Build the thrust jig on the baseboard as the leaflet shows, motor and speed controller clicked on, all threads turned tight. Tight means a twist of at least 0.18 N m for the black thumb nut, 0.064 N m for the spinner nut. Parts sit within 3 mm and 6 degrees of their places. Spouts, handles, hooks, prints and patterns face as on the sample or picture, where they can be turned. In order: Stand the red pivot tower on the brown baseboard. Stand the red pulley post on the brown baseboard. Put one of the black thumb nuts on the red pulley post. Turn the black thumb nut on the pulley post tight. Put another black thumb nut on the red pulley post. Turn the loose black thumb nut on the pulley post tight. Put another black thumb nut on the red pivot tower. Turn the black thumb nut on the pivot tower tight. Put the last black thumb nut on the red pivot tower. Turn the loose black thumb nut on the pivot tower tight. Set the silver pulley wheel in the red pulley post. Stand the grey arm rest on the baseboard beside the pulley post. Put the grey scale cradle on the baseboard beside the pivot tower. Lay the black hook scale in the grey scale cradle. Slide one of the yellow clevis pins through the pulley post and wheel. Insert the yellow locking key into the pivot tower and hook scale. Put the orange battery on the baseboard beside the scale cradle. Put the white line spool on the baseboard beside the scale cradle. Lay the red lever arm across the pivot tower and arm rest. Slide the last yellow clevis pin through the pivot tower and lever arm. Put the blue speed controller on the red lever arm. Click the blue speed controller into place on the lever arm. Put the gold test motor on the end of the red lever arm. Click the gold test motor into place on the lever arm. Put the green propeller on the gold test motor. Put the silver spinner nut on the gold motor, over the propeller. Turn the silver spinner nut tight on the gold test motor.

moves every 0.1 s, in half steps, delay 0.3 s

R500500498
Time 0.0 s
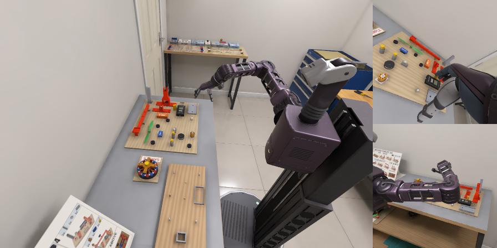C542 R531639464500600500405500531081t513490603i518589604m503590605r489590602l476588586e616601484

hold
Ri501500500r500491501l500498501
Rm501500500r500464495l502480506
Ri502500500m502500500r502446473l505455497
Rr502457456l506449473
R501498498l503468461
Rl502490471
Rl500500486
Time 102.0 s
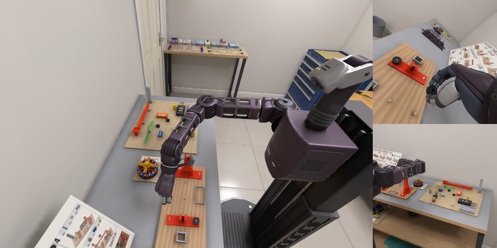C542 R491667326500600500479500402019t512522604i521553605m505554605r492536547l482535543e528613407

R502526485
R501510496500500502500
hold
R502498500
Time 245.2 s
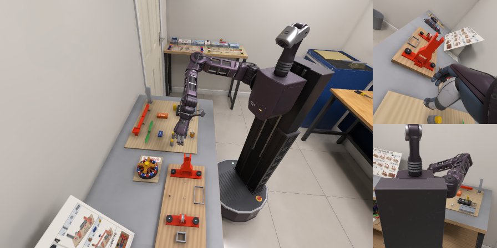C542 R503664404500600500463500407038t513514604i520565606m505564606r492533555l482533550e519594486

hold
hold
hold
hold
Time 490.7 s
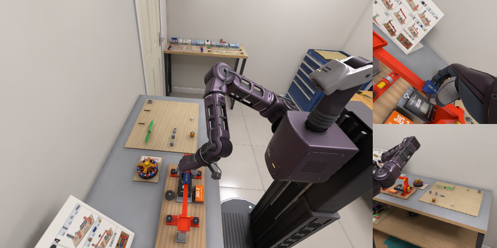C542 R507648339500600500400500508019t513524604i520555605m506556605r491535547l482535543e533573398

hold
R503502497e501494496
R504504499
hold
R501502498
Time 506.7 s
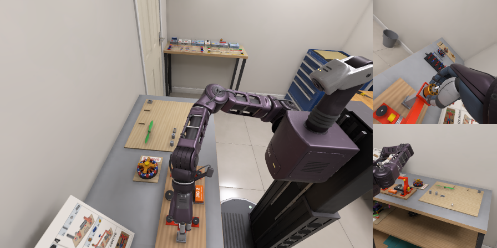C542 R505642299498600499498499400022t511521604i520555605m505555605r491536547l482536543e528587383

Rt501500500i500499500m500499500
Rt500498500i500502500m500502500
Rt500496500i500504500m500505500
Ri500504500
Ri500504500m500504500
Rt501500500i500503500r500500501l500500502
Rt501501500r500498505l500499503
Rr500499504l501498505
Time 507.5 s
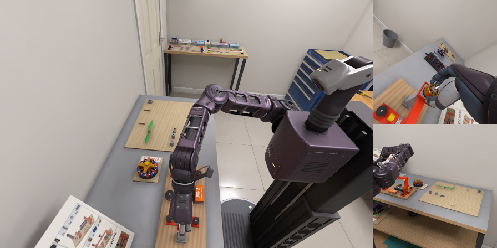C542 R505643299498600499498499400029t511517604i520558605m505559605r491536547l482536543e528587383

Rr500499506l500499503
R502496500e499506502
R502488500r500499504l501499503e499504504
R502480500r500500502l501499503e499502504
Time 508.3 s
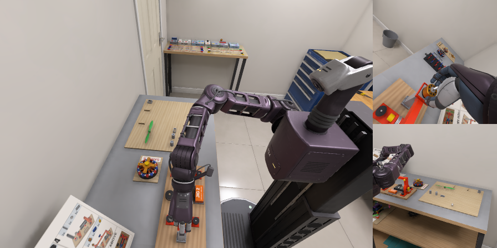C542 R505641299498600499498499400031t512517604i520561606m505561605r491534555l482533549e528588384

R502500500
hold
Rt500505500i500494500m500495500
hold
Ri500494500m500495500
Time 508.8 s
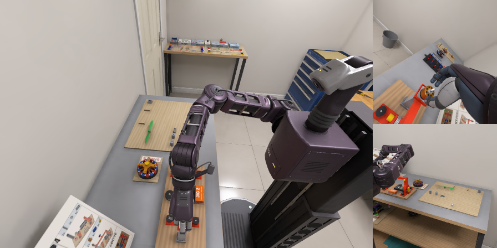C542 R505639299498600499498499400031t512517604i520561606m505561605r491534556l482533550e528588384

Ri500499500m500499500
Rt501512497i499493498m500494498r500500499l500500499
Rt500503500i500499500m501498500r501500500l500499500
Rt501514496i499492498m500492497r500500499l500500499
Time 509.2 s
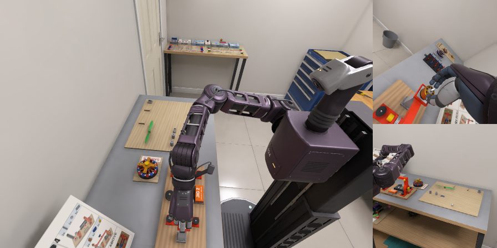C542 R505639299498600499498499400021t512522604i520555606m505556605r491534556l482533550e528588384

Rt500496501i500502500m500501500r500500501l500500501
Ri500503501m500502501
hold
hold
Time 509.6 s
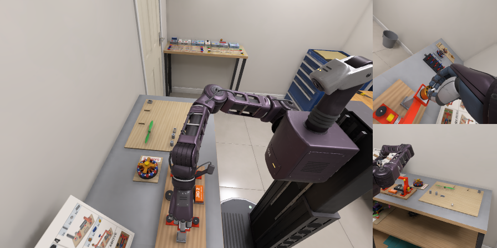C542 R505639299498600499498499400006t513532602i520550604m505550604r492534555l482533549e528588384

hold
R502502500r500500499
R502506500e496514501
hold
hold
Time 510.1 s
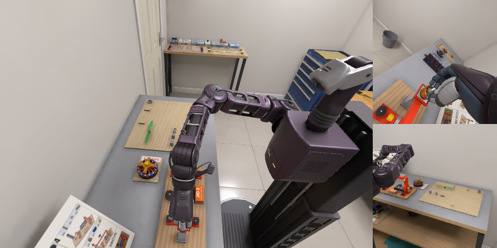C542 R505639299498600499498499400017t513525604i520554606m505554605r492534556l482533551e528588384

hold
R502508500m500501501
R502514500
R502518500m500502501e496522501
R500522502e494528501
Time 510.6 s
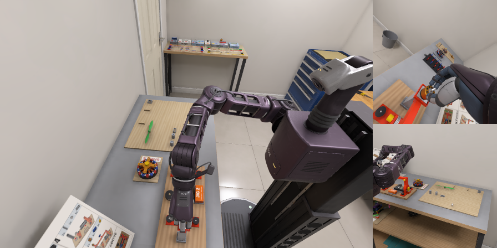C542 R505639299498600498498498400017t513524604i520554606m505553605r492534555l482533550e528589384

R500526502t500500501e494530501
R500530500t500501500i500498499e497524503
R500530500t501509498i499494498m500498500r500500499l501500498e496524499
Rt502516495i499491497m500493499r500500497e498516499
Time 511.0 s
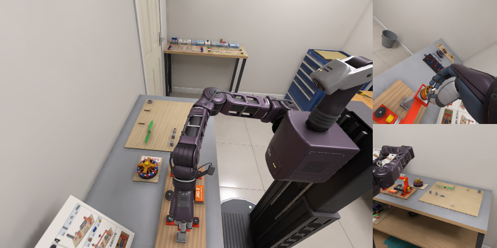C542 R505639299497600498497498400017t513524604i520554606m505553604r492534555l482533550e527592385

Rt503524491i498488496m500489497
Rt503525489i498486495m500489496l501500498
Rt503521491i498487495m500495497r500500498
R498524499t502513495i499491497m500498499r500500498l500500498
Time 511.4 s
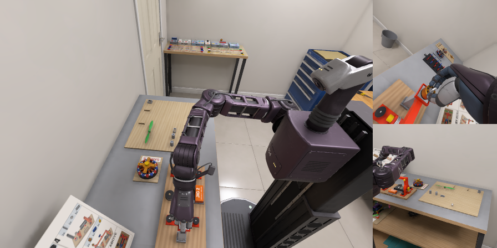C542 R505640299497600497497497400013t512527603i520552605m505553603r492534554l482533549e527594385

R500520498t501508497i499493498m500501500r500500498l500500498
R500514498t501505499i499495499m500502501r500500498l500500498e496520499
R500508498t501502500i500496500m500503502r500500498e496522501
R500504498t501501500i500497500m500504502r500501498l500501498
R500498500t501499501i500498500r500501499l500501499
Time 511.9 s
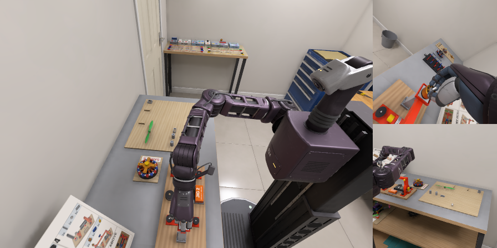C542 R505640299498600498497498400010t512528603i520553605m505549602r492534551l482533546e527594385

R502496500m500504502r500501501l500501500
Rt500498500r500500502l500500502
Rt500498500i500500499r500500503
Ri500503500r500500504l500500503
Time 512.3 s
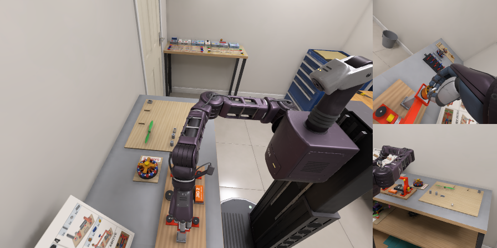C542 R505639299498600498497498400012t513527603i520552605m505551604r492534549l482534544e527596385

Rt500499501l500500503
Rt500493501i500508501m500507501r499500503
Rt500492500i500508500m500509500
Rt500493500m500510500r500500501l500500501
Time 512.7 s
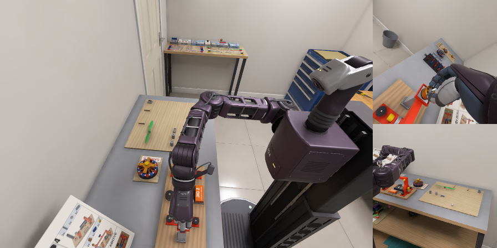C542 R505639299498600499498499400015t513526604i520552605m505553605r492534552l482534547e527595385

Ri500503500m500504500
Rr500499501
Rm500499500l500499500
Rm500499500
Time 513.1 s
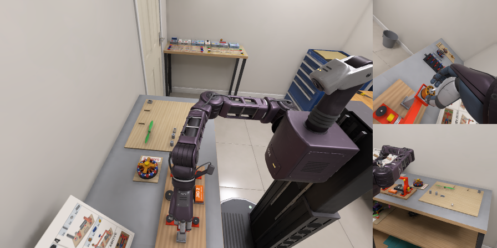C542 R505639299498600499498499400030t513518604i520560605m505562605r491534555l482534549e527595385

Rl501499500
Rl501500501
R502506500
R502512500
R502516500
R502514500
R502510500
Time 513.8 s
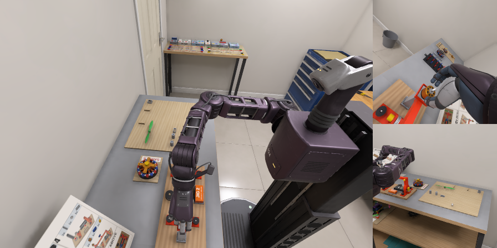C542 R505639299498600499498499400033t513517604i520562605m505562605r491533556l482533550e527596385

hold
hold
hold
Rt500505500i500495500m500495500
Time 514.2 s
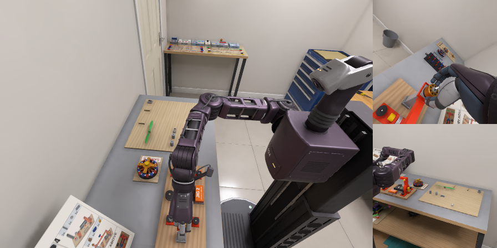C542 R505642299498600499498499400033t513517604i520562605m505562605r491533556l482533550e526597385

hold
Rt500505500i500495500m500495500
Rt500504500i500495500m500499500
Rt500501500i500499500
Rt501508498i500497499m500495498r500500499l500500499
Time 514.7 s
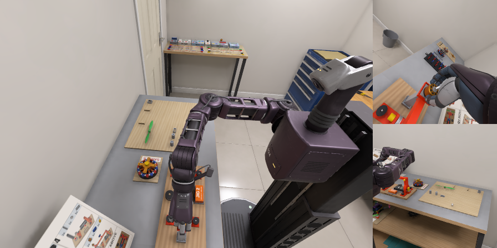C542 R505642299498600499498499400025t513521604i520557605m505558606r491533556l482533550e526597385

Rt501515496i499493498m500491497r500500497l500500498
Rm500492497
Rt501514496i499493498m500491497l501500498
Rr500500498l501500498
Rr500500498
Rt501514496r500500498l500500498
hold
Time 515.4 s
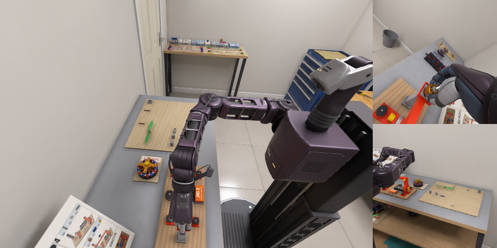C542 R505642299498600499498499400021t513523604i520555605m505557605r491533553l482533548e526597385

Rr500500498l500500498
R500498498
R498498499
Rr500501498l500501499
R498498500
hold
